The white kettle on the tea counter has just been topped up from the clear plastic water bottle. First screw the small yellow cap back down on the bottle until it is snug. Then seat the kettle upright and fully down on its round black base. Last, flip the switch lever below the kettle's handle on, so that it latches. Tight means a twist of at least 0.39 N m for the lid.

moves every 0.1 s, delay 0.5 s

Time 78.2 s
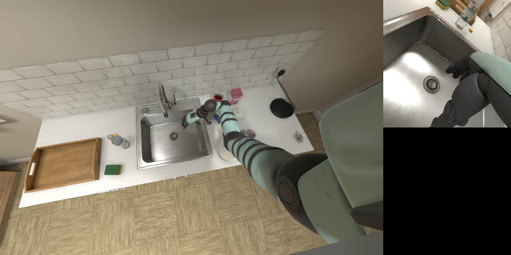C568 R500711340500600500402500482096t515488623i526605624m505606625r484606622l460602603e548637289

hold
R497500498
R491500495501499500500
R484499490502498500500
R479499486503497500500
R473498481504497500500
R468495477505496500500
R463491472506494500500
R460486469506493501500
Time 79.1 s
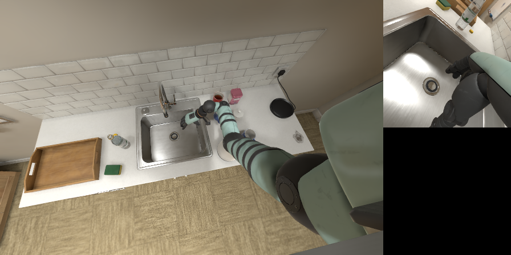C568 R497711339500600501402500481096t515488623i526605624m505606625r484606622l460602603e547638288

R457482469505493501500
R455478474505493501500
R454474482505493502500
R454472488504494502500
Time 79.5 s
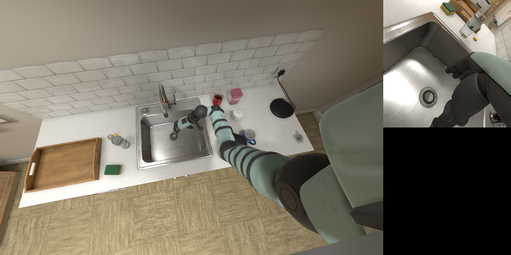C568 R484709330500600508403502475096t515488623i526605624m505606625r484606622l460602603e543641279

R453471495503495501500
R452470501503495501500
R453469508502496501500
R455468513501497502500
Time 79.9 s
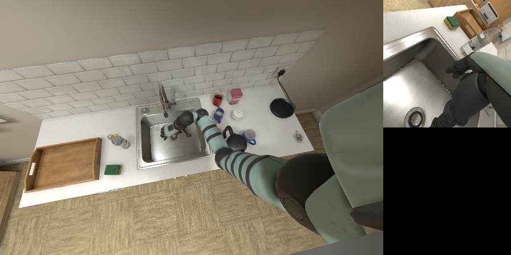C568 R465700318498599516407504465096t515488623i526605624m505606625r484606622l460602603e538643272

R457467516500497502500
R459467517499497501500
R460465519499497501500
R461463518499497501500
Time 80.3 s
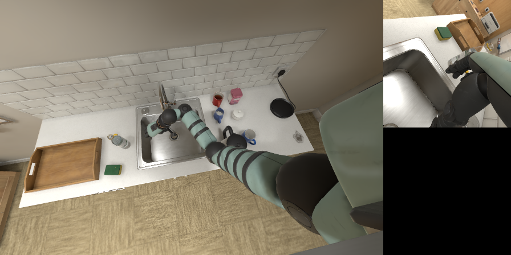C568 R444687317495598521410505457096t515488623i526605624m505606625r484606622l460602603e527639278

R462461517
R464460516499498500500
R467459514
R468458513499499501500
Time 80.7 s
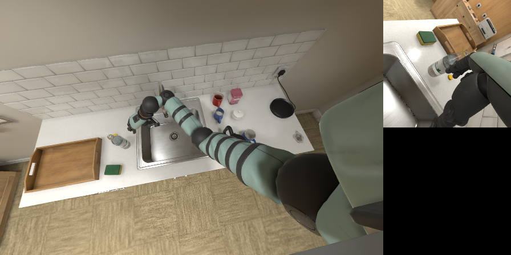C568 R427674323493598521411503454096t515488623i526605624m505606625r484606622l460602603e512628290

R473462510
R477465508500499501500
R482471506
R487477505500500501500
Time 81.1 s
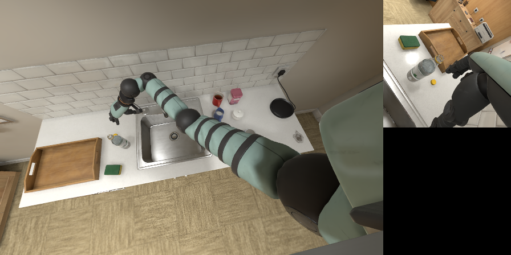C568 R408655331492598519413502450096t515488623i526605624m505606625r484606622l460602603e497609302

R491484503
R494489502
R497494501
R499498500
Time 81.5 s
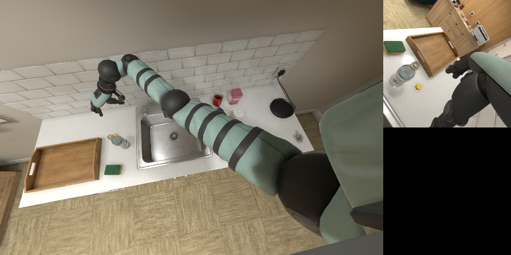C568 R396639335490598518414501449096t515488623i526605624m505606625r484606622l460602603e487590308

hold
hold
hold
B505500500
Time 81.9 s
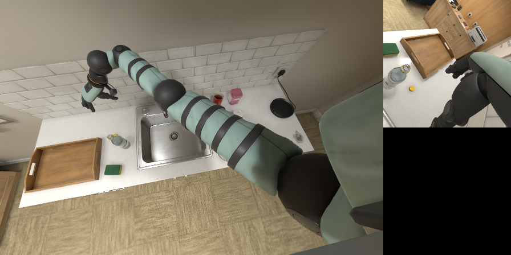C568 R393632336490598518414500449096t515488623i526605624m505606625r484606622l460602603e484580309

B518500500
B533500500
B545501500
B550501500
B547500499
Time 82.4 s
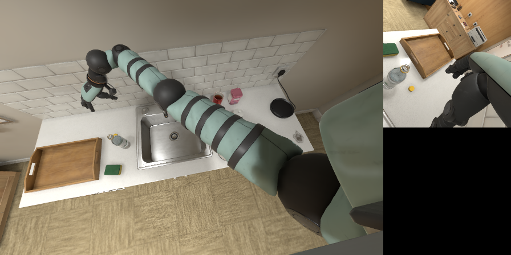C568 R393632336490598518414500449096t515488623i526605624m505606625r484606622l460602603e484580310

B536500499
B521500500
hold
hold
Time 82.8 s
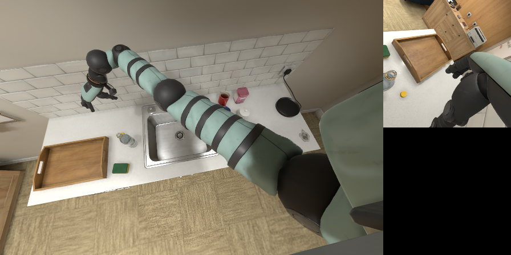C568 R393632336489598518414500449096t515488623i526605624m505606625r484606622l460602603e486580310

hold
hold
hold
hold
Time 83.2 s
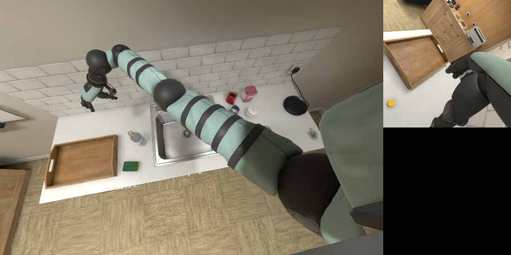C568 R393632336490598518414500449096t515488623i526605624m505606625r484606622l460602603e484580310

R500501500
R500503500e500503500
R500507500e500507500
R500511500e500512500
R500515500e500515500
R500518500e500518500
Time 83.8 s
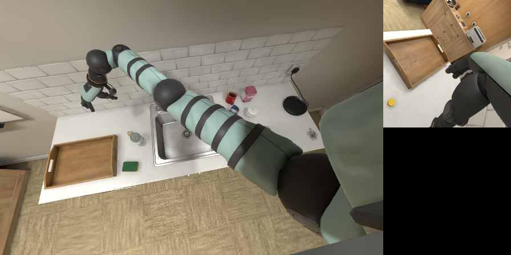C568 R393632336490598518414500449096t515488623i526605624m505606625r484606622l460602603e483580310

R500521500e500521500
R500525500e500523500
R500527500e500524499
R500523500e500522499
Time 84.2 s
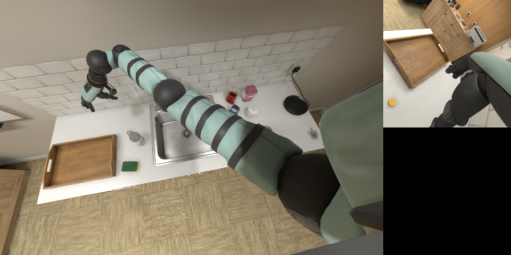C568 R393632336490598518414500449096t515488623i526605624m505606625r484606622l460602603e483580310

R500519500e500520500
R500519500e500520500
R500519500e500519500
R500518500e500518500
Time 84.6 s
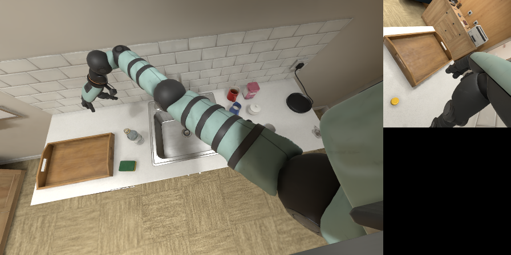C568 R393632336490598518414500449096t515488623i526605624m505606625r484606622l460602603e483581309

R500517500e500518500
R500518500e500518500
R500519500e500518500
R500517500e500517500
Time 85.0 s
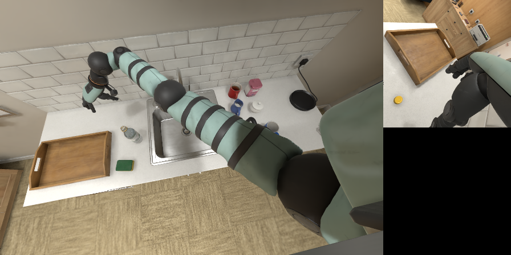C568 R393634336490598518414500449096t515488623i526605624m505606625r484606622l460602603e484581309

R500517500e500517500
R500518500e500518500
R500517500e500518500
R500518500e500519500
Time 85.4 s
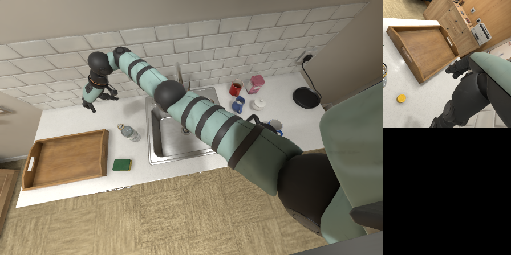C568 R393634336490598518414500449096t515488623i526605624m505606625r484606622l460602603e484581309

R500519500e500519500
R500518500e500518500
R500518500e500519500
R500519500e500519500
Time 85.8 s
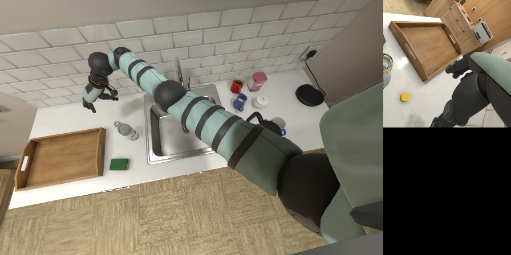C568 R393634336490598518414500449096t515488623i526605624m505606625r484606622l460602603e484581309

R500519500e500518500
R499517500e500518500
R500520500e500520500
R500520500e500520500
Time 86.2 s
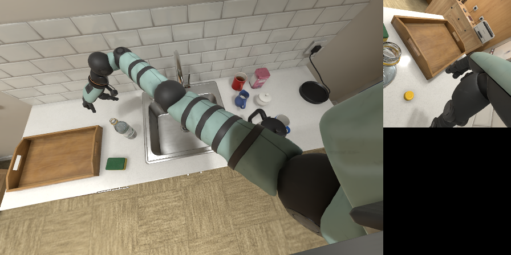C568 R393634336490598518414500449096t515488623i526605624m505606625r484606622l460602603e484581309

R500519500e500520500
R500520500e500521500
R500521500e500520500
R500519500e500519500
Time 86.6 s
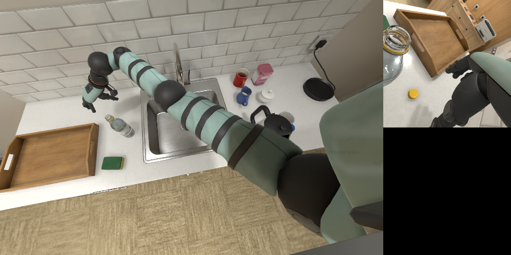C568 R393633336490598518414500449096t515488623i526605624m505606625r484606622l460602603e484581309

R500519500e500520500
R500520500e500520500
R500518500e500518500
R500513500e499516501
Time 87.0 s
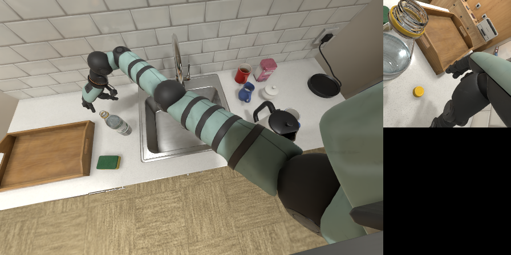C568 R393633336490598518414500449096t515488623i526605624m505606625r484606622l460602603e484581309

R500509500e499512501
R500505500
hold
R500501500
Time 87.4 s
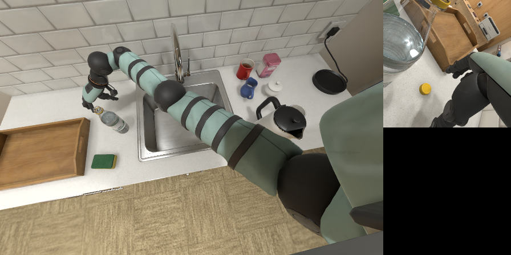C568 R393633336490598518414500449096t515488623i526605624m505606625r484606622l460602603e484581309

hold
hold
hold
R499507499
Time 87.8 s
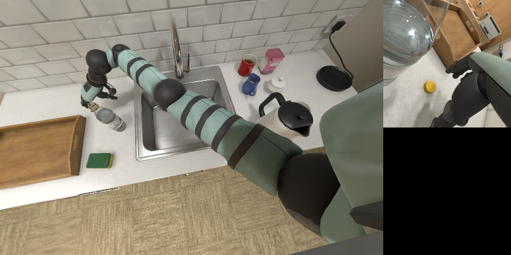C568 R393631336490598518414500449096t515488623i526605624m505606625r484606622l460602603e483580310

R498514498
R497519497500501500500
R496522497
R497523497
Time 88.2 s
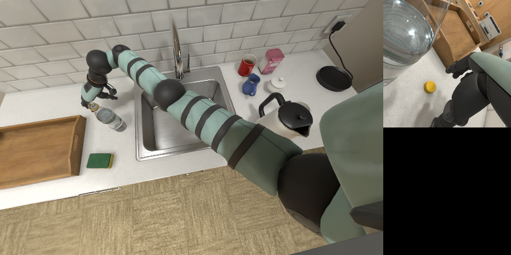C568 R393632336490598518414500449096t515488623i526605624m505606625r484606622l460602603e483580309

R498523498
R499520499
R500515500
R500510500
